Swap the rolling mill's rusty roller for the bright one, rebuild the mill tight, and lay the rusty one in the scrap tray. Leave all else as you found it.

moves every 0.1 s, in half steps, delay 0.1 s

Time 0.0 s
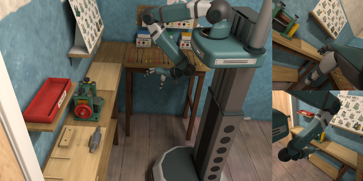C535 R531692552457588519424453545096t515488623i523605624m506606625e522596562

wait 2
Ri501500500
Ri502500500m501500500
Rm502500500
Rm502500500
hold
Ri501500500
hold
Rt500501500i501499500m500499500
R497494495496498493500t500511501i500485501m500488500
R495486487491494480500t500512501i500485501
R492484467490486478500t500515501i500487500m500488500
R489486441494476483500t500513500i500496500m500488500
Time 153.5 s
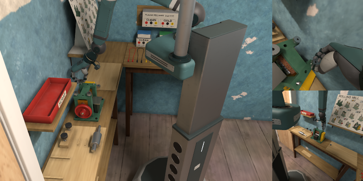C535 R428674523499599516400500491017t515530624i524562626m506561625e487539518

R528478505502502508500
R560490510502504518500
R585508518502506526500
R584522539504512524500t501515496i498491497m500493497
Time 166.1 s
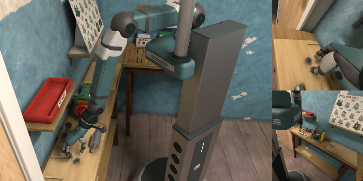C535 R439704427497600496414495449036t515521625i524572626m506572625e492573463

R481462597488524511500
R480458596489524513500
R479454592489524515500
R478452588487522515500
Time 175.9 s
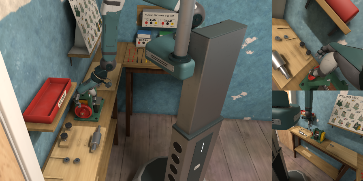C535 R444677479498600498402498480050t515514624i524579626m506579625e489538493

R476490603501524498500
R466500597501522498500
R464508587500520498500
R475522564500516498500
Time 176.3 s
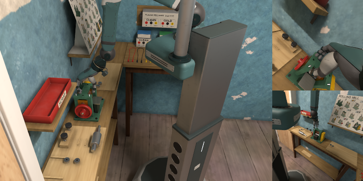C535 R440673500499600498400499498050t515514624i524580626m506579625e489535506

R485530541500508500500
R493528520
R498522507
R501512504500500500500
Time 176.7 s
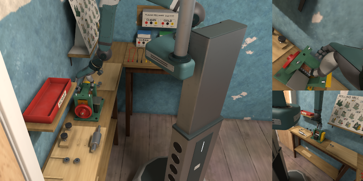C535 R436679509500600498400500506050t515514624i524580626m506579625e486541512

hold
hold
hold
Rt500506500i500495500m500495500
hold
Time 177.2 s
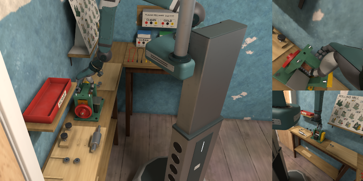C535 R436680510500600498400500506050t515514624i524580626m506579625e485542512

Ri500495500m500495500
Rt500504500i500494500m500495500
Rt500503500i500494500m500495500
Rt500503500i500494500m500495500
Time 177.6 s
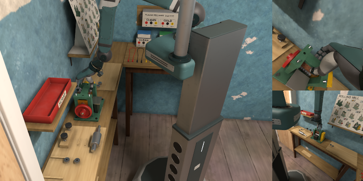C535 R436680510500600498400500506038t515520624i524574626m506574625e485542512

Rt500499500i500494500m500495500
Rt500499500i500498499m501500500
Rt501516497i499492498m500494498
Rt503534489i498485495m499487494
R502500500t505544481i497478492m499480491
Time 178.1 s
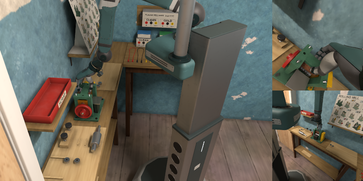C535 R436680510500600498400500506032t515522624i524569625m507569625e485542512

Rt505541482
Rt505542482i497476492m499479492
hold
Rm498479491
R500498500
R500486500
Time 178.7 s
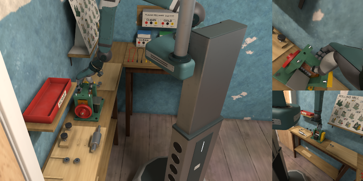C535 R436680510500600498400500506029t515524624i523568625m506568625e485542512

R500468500
R500448502
R508436506500502500500
R533452527499506504500
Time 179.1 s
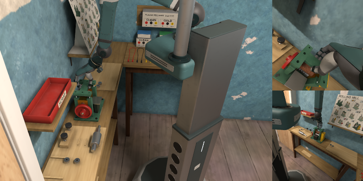C535 R436673510500600498400500506029t515524624i523568626m506568625e488537512

R560476551500512510500
R576492566501516512500
R579498571500520510500
R576504576502522510500
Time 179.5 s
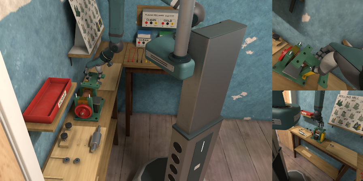C535 R449669521492600499402493516029t515524624i523568626m506568625e492531518

R566510583502524510500
R547520591501526506500
R526528597502526501500
R504530590501522498500
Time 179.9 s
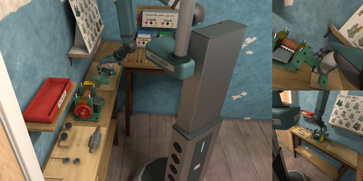C535 R461673539487599502407487534029t515523624i523568626m506568625e492535531

R486530578499516496500
R478530569499514496500
R474530568499512496500
R467534576499512494500
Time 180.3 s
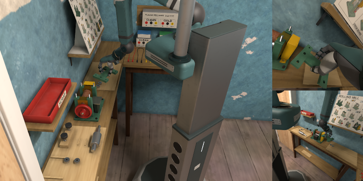C535 R458681555490599503412489546029t515523624i523568626m506568625e492543542

R463540585499512494500
R464544589497514495500
R466546589497514495500
R468546586499512496500
